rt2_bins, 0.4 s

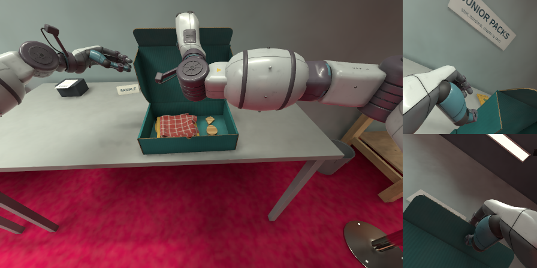R 888 -13 381, 97 -3 -24, 23 -2 97, 5, tips 22 47 152, 30 75 155, 6 71 154. L 924 235 275, 16 -90 -41, -99 -15 -3, 44, tips 22 -26 153, 30 -90 155, 6 -91 155. Base. Head -5 42. Camera 246 -7 491, 74 -7 -67, -9 -100 0

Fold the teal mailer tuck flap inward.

0 123 128 121 128 96 129 255 127 124 129 128 129 128 128 129 128 128 128 128 128 128 128 160 128 128 128 128 128 128 128 128 128 128 128 128 128 128
